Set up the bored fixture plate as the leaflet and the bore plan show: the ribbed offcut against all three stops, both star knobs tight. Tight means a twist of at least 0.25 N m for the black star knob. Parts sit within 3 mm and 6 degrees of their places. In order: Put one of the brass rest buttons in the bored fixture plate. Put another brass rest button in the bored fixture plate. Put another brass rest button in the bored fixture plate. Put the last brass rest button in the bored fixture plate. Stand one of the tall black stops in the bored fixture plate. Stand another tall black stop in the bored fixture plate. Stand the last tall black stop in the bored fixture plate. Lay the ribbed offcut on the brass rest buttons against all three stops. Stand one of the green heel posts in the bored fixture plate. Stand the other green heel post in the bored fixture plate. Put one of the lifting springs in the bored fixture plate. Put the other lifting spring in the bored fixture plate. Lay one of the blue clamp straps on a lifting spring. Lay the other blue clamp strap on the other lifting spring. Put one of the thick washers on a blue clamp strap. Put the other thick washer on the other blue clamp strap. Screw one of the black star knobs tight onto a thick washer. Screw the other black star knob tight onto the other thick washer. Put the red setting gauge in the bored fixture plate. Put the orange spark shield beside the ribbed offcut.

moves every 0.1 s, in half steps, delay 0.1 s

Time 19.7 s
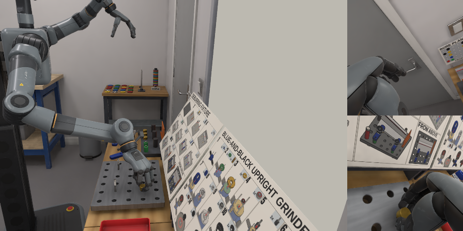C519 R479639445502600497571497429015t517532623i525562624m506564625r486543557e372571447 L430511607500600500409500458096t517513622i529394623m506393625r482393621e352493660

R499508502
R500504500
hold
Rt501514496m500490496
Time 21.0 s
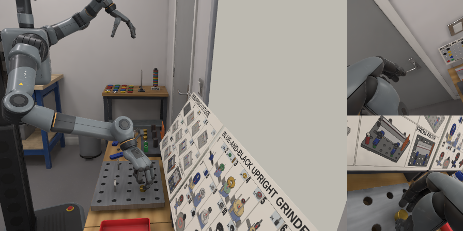C519 R479636446502600497571496429022t516529623i525566624m506568624r486543557e372570446 L430511607500600500409500458096t517513622i529394623m506393625r482393621e352493660

R489480589t500497500r500499505
R488490612502500500500t500497501i500502500r500498506
R486496621r500498506e518528531
R487496623r500499505e525526535
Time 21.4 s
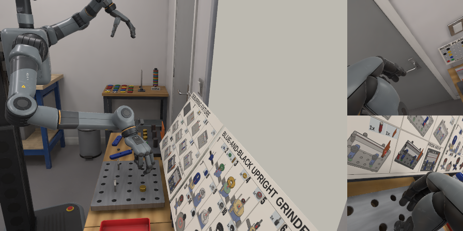C519 R476632466503600498571497429028t516525623i526569624m506570624r487541562e373573449 L430510607500600500409500458096t517513622i529394623m506393625r482393621e352493660

R487496623500500502500t500499500e531530542
R487498623r500500502e533532550
R487496623502502501500e532532556
R487496623r500500501e534530562
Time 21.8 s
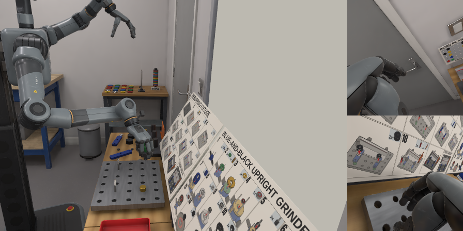C519 R474631493502600498571497429030t516524623i526570624m506570624r487540566e379579458 L430510607500600500409500458096t517513622i529394623m506393625r482393621e352493660

R487498623502500501500
R487498623
R487496623
R487496623502500501500e536516580
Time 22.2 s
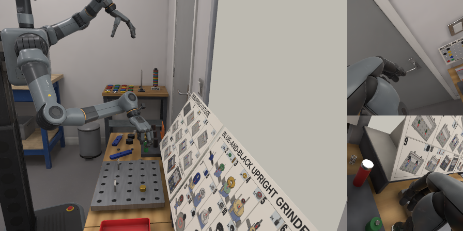C519 R471630520502600499570498429030t516524623i526570624m506570624r487540567e386586472 L430511607500600500409500458096t517513622i529394623m506393625r482393621e352493660

R487496623e535510582
R486498621e530508587
R487498616e526504588
R488500610502500501500e522498583
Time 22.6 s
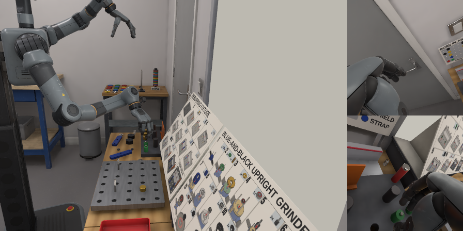C519 R468629546501600499570499429030t516524623i526570624m506570624r487540567e393589490 L430511607500600500409500458096t517513622i529394623m506393625r482393621e352493660

R489508589
R492518560
R496518534
R499510513
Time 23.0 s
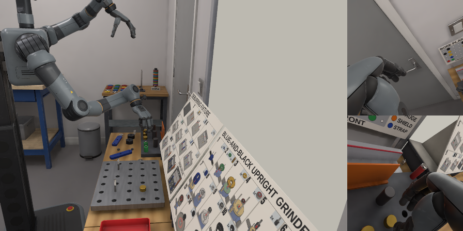C519 R466631563500600500570500429030t516524623i526570624m506570624r487540567e397588505 L430511607500600500409500458096t517513622i529394623m506393625r482393621e352493660

hold
hold
hold
R500520498
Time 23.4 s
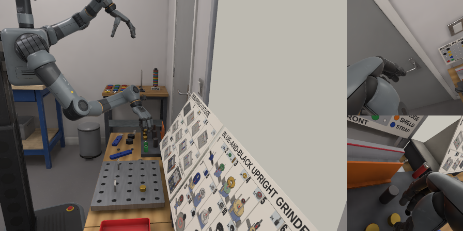C519 R467632564500600500570500429030t516524623i526570624m506570624r487540567e397588507 L430511607500600500409500458096t517513622i529394623m506393625r482393621e352493660

R501540494
R501544496
R500538498
R498522500
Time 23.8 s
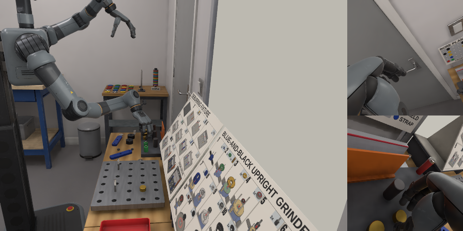C519 R467639563500600500570500429030t516524623i526570624m506570624r487540567e396589507 L430511607500600500409500458096t517513622i529394623m506393625r482393621e352493660

hold
R500500500t501500500
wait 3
Rt500505500i500496500m500495500
Rt500511500i499490500m500490500
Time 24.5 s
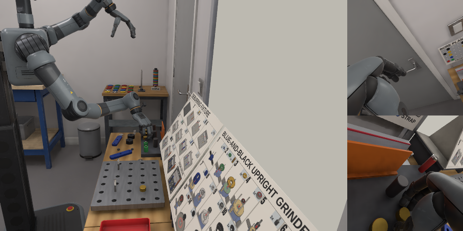C519 R467641563500600500570500429030t517524623i526570624m506570624r487540567e395589507 L430511607500600500409500458096t517513622i529394623m506393625r482393621e352493660

R500500498t500503500i500499500m500499500
Rt501508498i500497499m500497499r500500498
Rt501514496i500495498m500495498r500500497
Rt501517495i499492498m500492497
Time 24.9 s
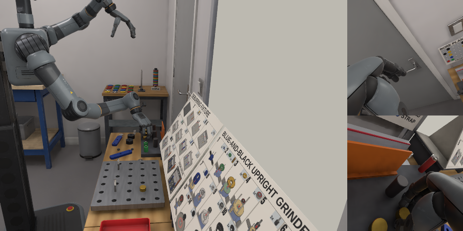C519 R467641563500600500570500429020t517529623i525565624m506566624r487540566e395589507 L430511607500600500409500458096t517513622i529394623m506393625r482393621e352493660

R500492500r500500497
R500478500t502516495i499492498m500493497r500500497
R502466500m500492497
R500462500r500500497
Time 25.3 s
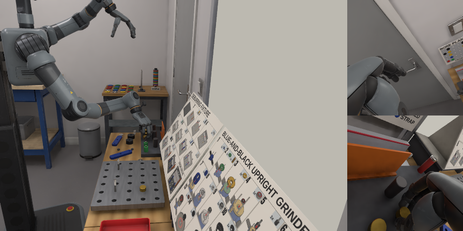C519 R467639563500600500570500429016t517532623i525564624m506564624r487540562e395589507 L430511607500600500409500458096t517513622i529394623m506393625r482393621e352493660

R500460490498498500500
R502460473498496500500e507496469
R504462448500492500500r500501498
R505466420500486500500
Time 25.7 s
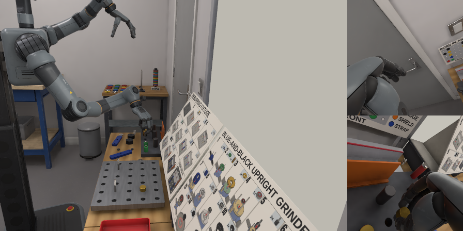C519 R467631560500600500571500430016t517532623i525564624m506564624r487540560e396588503 L430511607500600499409500458096t517513622i529394623m506393625r482393621e352493660

R508474397500482500500
R509480385498478500500r500501498
R510488380498478499500e470478386
R510496380500478498500e466468387
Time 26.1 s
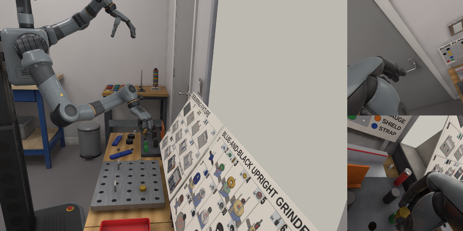C519 R468625536501600499581499442015t517532623i525564624m506564624r487542557e390586477 L430511607500600500409500458096t517513622i529394623m506393625r482393621e352493660

R510504382500478500500e460462395
R510508382498478500500
R510510380498478499500
R508510381500478498500
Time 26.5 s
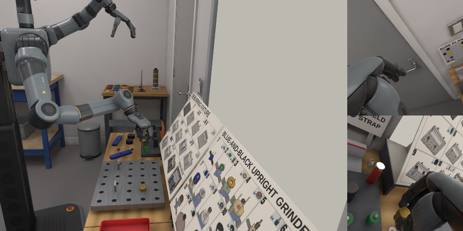C519 R470626514501600499589499454015t517532623i525564624m506564624r487542556e383580460 L430511607500600499409500458096t517513622i529394623m506393625r482393621e352493660

R509510385500478498500
R509508395500480498500e463446441
R508514416500486498500e475456459
R505524443500492498500e483478480
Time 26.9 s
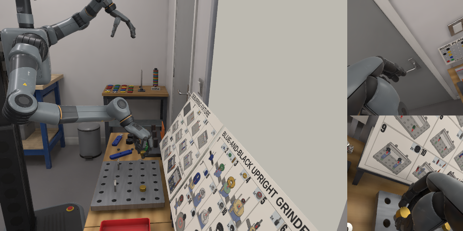C519 R472629489502600499595498469015t517532623i525564624m506564624r487542556e373568445 L430510607500600500409500458096t517513622i529394623m506393625r482393621e352493660

R503522470500494500500e490494494
R501510489
R500502498
hold
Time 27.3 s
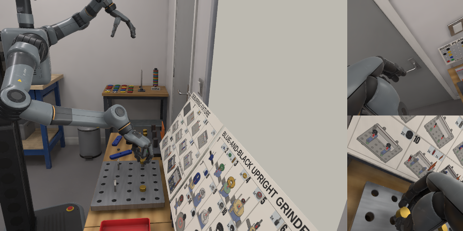C519 R473632481503600500597497474015t517532623i525564624m506564624r487542556e370565443 L430510607500600500409500458096t517513622i529394623m506393625r482393621e352493660

hold
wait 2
R498504500
R499506502
R499508502
